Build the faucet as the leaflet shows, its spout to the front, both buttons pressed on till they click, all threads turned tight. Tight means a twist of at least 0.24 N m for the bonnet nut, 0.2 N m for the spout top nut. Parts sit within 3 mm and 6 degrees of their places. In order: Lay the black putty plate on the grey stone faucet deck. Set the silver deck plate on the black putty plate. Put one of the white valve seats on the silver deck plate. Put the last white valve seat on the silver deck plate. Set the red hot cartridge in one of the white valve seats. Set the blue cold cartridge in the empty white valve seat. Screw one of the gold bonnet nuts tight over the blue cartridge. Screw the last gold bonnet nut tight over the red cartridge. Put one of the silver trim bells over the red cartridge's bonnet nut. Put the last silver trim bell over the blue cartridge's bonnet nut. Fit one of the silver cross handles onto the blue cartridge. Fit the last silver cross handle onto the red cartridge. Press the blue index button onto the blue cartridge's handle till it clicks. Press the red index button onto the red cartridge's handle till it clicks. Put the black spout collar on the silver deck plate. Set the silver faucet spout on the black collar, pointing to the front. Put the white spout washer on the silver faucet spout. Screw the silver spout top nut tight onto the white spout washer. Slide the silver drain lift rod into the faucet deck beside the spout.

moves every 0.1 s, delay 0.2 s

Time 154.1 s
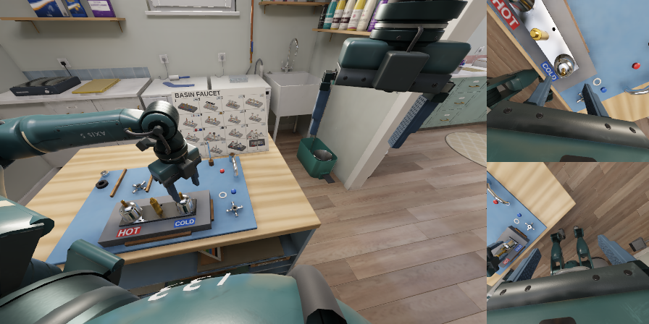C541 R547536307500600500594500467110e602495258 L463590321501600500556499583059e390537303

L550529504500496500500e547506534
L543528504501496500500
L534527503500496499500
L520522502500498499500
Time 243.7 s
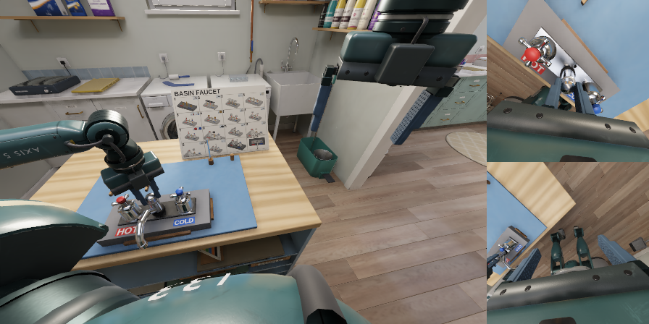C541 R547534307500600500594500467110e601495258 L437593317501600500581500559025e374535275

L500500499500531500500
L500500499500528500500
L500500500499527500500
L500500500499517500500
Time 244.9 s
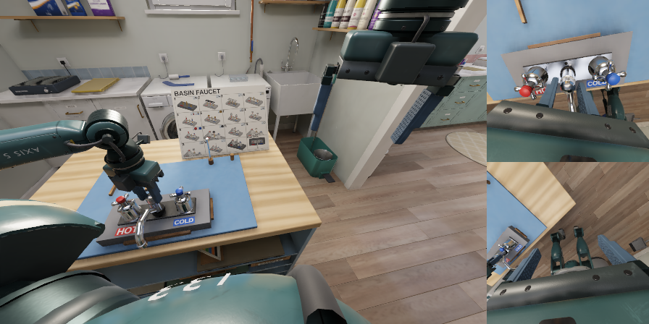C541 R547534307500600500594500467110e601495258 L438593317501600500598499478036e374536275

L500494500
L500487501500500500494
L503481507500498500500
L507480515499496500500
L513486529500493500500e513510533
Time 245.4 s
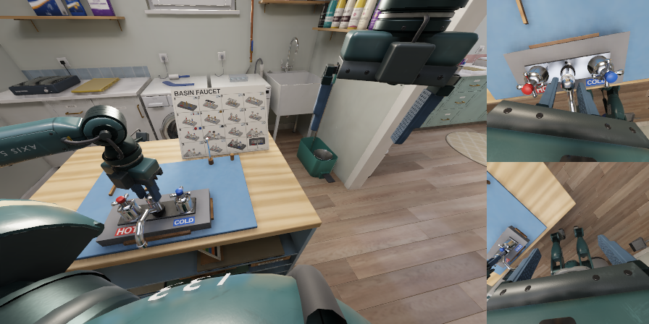C541 R547534307500600500594500467110e601495258 L437590317501600500598499478034e374536275

L518493541500491500500e519511543
L521495549500489500500e525510546
L522495552500488500500
L522495552501488500500
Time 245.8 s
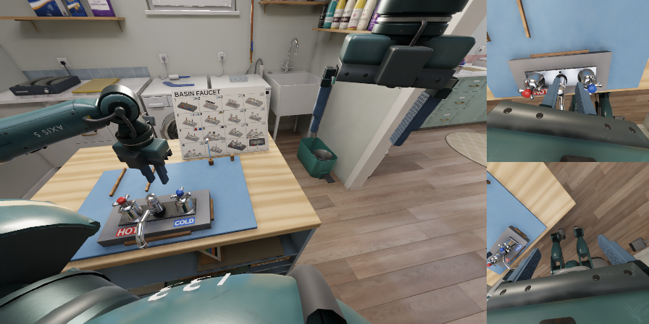C541 R547535307500600500594500467110e602495258 L443585329501600500599499487030e380541289

L522496552501489500500
L522495552501489500500
L522495552501488500500
L522496552501488501500
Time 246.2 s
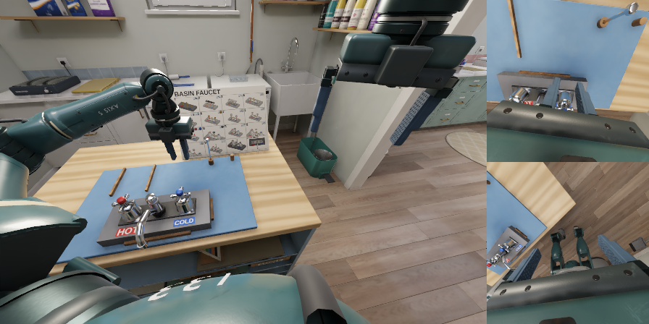C541 R547535307500600500594500467110e601495258 L453582352501600500600499505030e394544307

L521496549501489500500
L517497540501491500500
L512498531501493500500
L506503518501496500500
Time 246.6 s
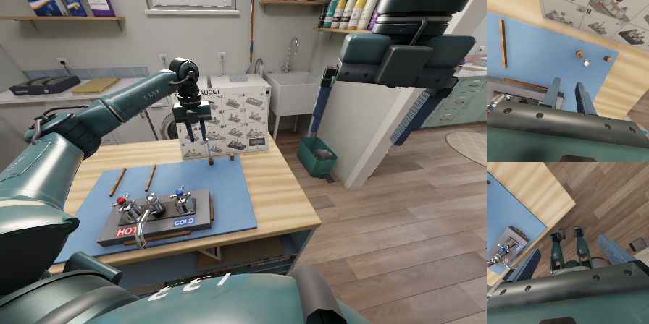C541 R547535307500600500594500467110e601495258 L463580374501600499597499523030e413544321

L502506508501498500500
L500506503
hold
hold
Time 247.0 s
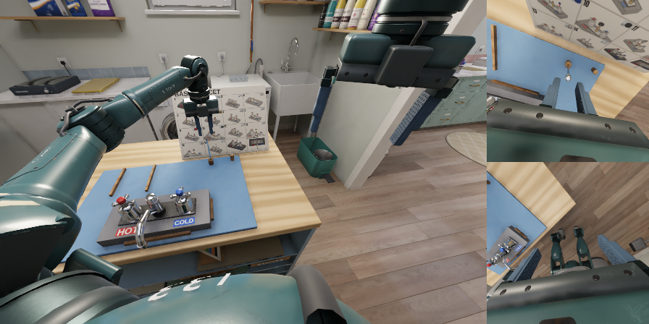C541 R547535307500600500594500467110e601495258 L466580383501600500596500530030e422543324

hold
hold
L500504499
L500509499
L500514500
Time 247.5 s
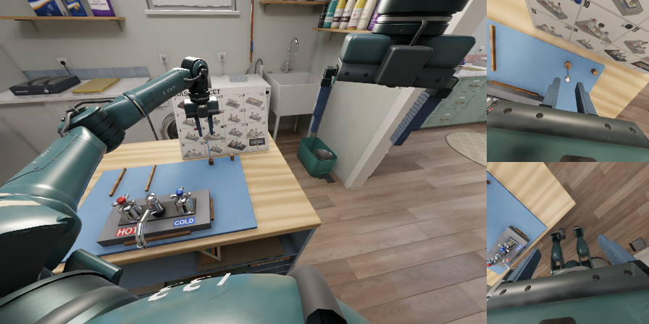C541 R547535307500600500594500467110e601495258 L466581383501600500595499530030e422543324

L500517500501500500500
L500516500
L500511500
L500506500
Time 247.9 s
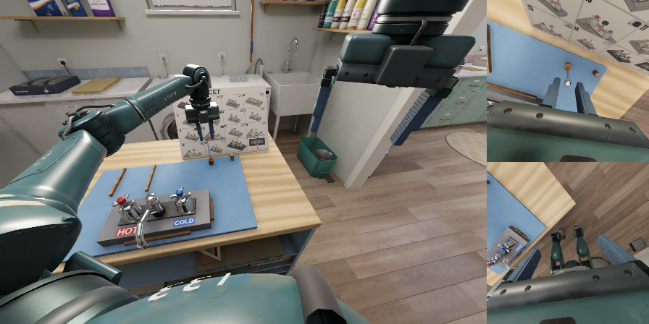C541 R547535307500600500594500467110e601495258 L466587383501600501595499530030e421546324

hold
L500500500
L500500500500500500478
hold
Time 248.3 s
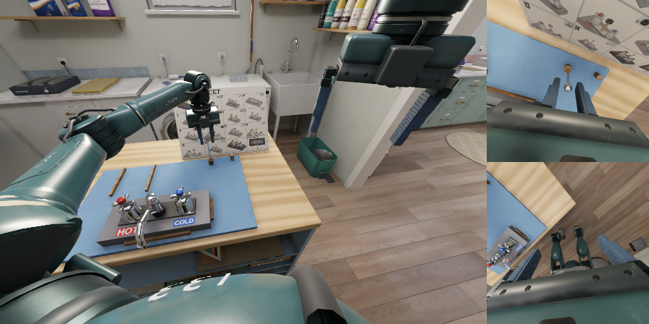C541 R547535307500600500594500467110e601495258 L466590383501600501595499530030e421547324

hold
hold
hold
hold
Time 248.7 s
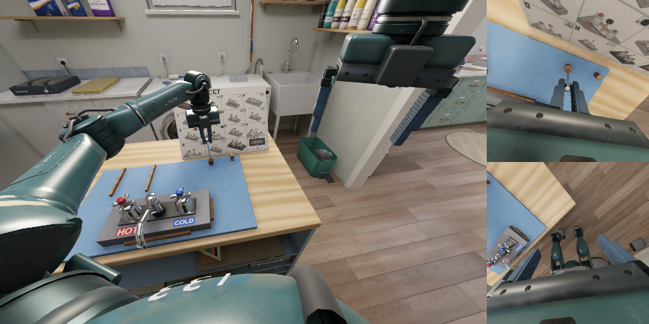C541 R547535307500600500594500467110e601495258 L466590383501600501595499530013e421547324

L501500500500500500495
hold
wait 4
L500492500
L499484499
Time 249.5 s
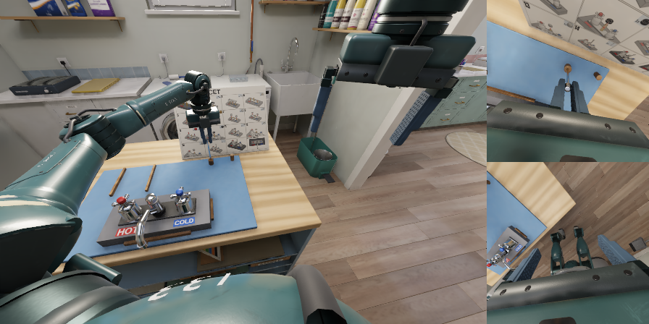C541 R547535307500600500594500467110e601495258 L467590383500600501595499530012e421547324

L498475496500497500500
L496470491500493500500
L489478478499482500500
L482490464499471500500
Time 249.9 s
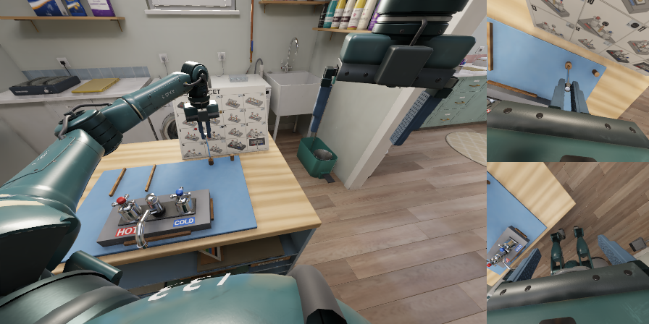C541 R547535307500600500594500467110e601495258 L466582382501600501594499533012e420544324

L477496454500462500500
L475498448500458500500
L474499446499456500500
L473499446499455500500
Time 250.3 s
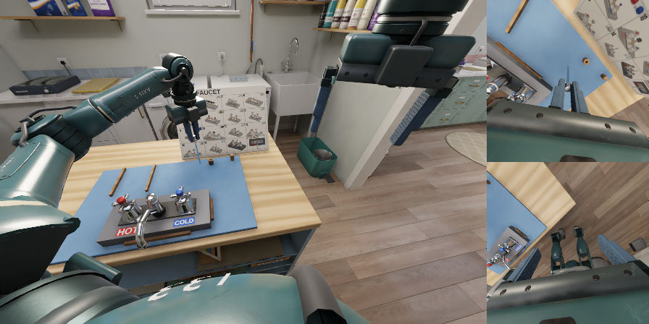C541 R547535307500600500594500467110e602495258 L458577365500600502569499572012e407544317

L473498445499455499500
L474498446499456499500
L476498449499459500500
L479498456499464500500
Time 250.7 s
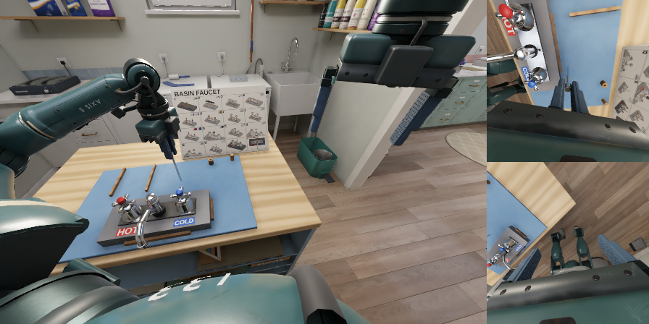C541 R547535307500600500594500467110e602495258 L446576341500600501509499600012e389543301

L484499467499473499500
L490500479499483499500
L496500490499491500500
L499500498
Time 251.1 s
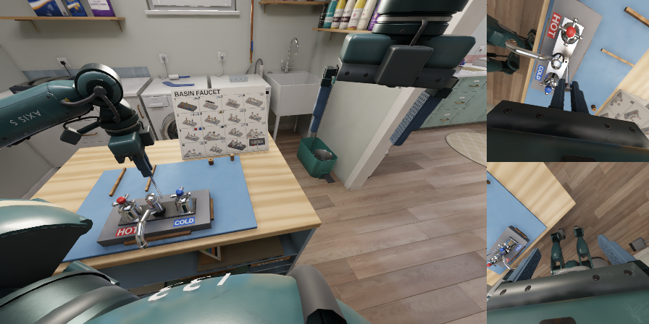C541 R547535307500600500594500467110e602495258 L437575325500600501463499593012e378539284

hold
hold
hold
L500501500
L499504500
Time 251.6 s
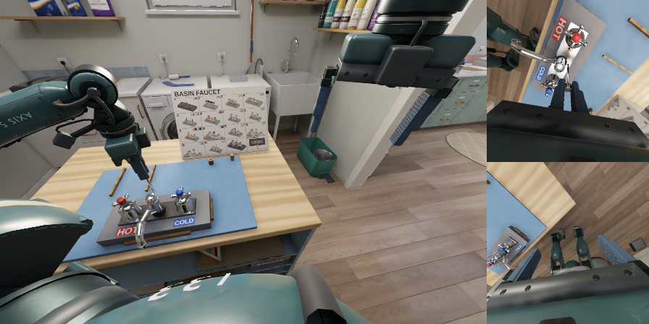C541 R547535307500600500594500467110e602495258 L437575323500600500458500591012e377538282

L498505500
L499505500500500499500
L500505500
L499506500
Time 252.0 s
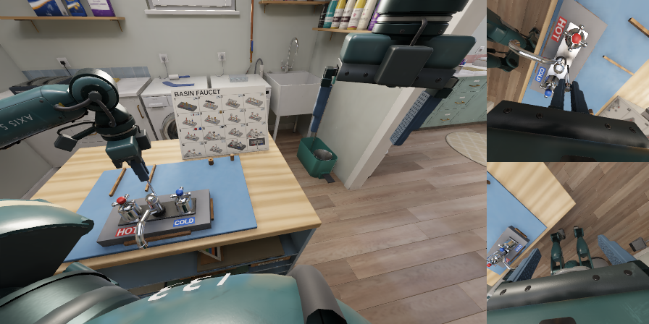C541 R547535307500600500594500467110e601495258 L436577323500600500458500591012e376538281

L499506500
L500506499
L500505499
L500505500
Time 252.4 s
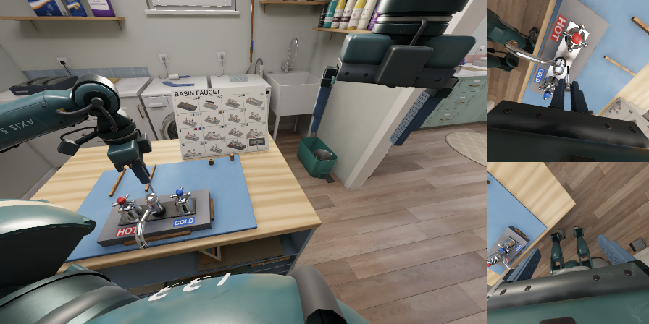C541 R547535307500600500594500467110e601495258 L436580323501600500458501591012e376537280

L500505501
L500506500
L500506500
L500505500
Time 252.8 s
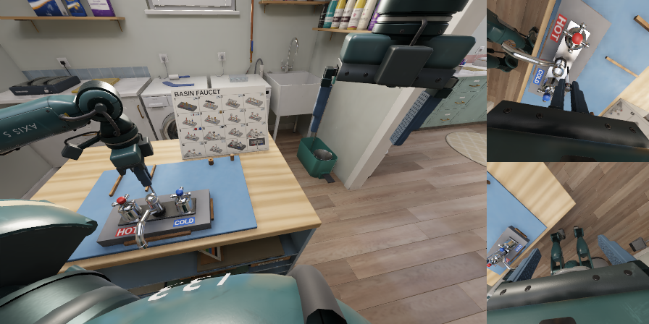C541 R547535307500600500594500467110e601495258 L436582323501600500458501591012e376537279

L500505500
L500506500
L500505500
L500505500
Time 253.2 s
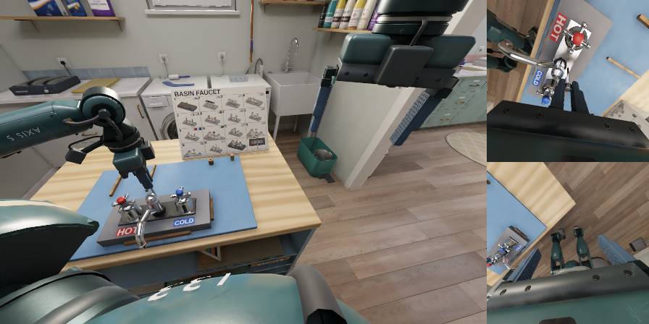C541 R547535307500600500594500467110e601495258 L436585323501600500458501591012e375537279

L500505500
hold
hold
L500500500500500500513
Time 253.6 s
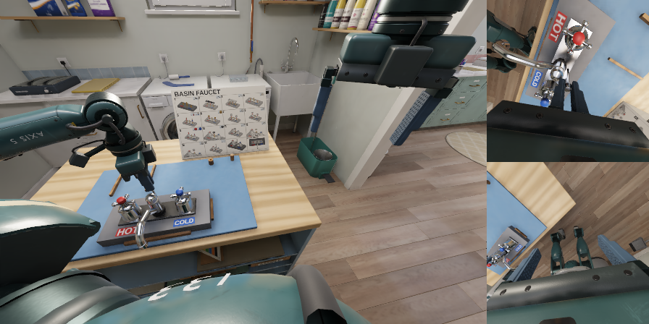C541 R547535307500600500594500467110e601495258 L436587323501600500458501591012e375537279

hold
hold
hold
hold
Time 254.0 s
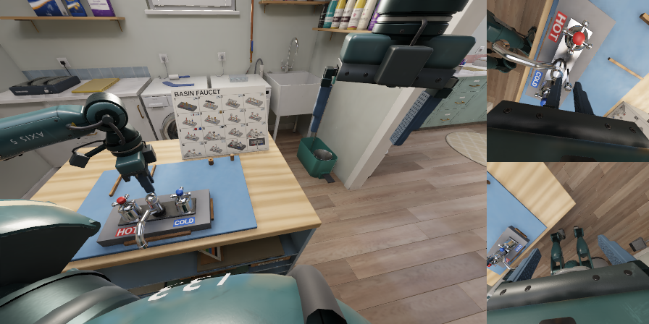C541 R547535307500600500594500467110e601495258 L436587323501600500458501591023e375537279

hold
L500493500
L500485500
L501472498
